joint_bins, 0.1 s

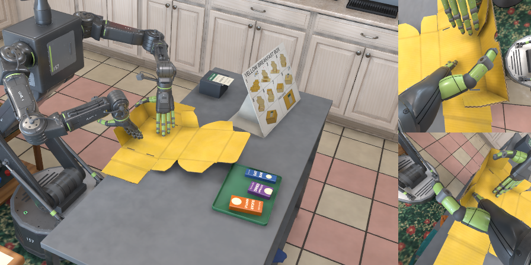R joints 63 35 -61 95 78 -92 -39, 463 -147 863, 3 -37 -93, -4 93 -37, 92, tips 116 43 47, 27 147 93, 4 153 102, -18 145 97, -38 123 85. L joints 77 31 -80 87 79 -85 -3, 486 135 859, -26 42 -87, -47 74 49, 95, tips 116 -43 47, 27 -145 95, 4 -161 92, -18 -145 97, -38 -123 85. Torso joints 375. Base. Camera 1254 -1319 1946, -30 76 -58, 90 42 8

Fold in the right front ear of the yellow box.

128 128 128 128 128 128 128 241 128 128 128 128 128 128 128 128 128 128 128 128 128 128 128 128 128 128 128 128 128 128 243 128 128 128 128 128 128 129 130 129 128 128 128 128 128 128 128 128 128 128
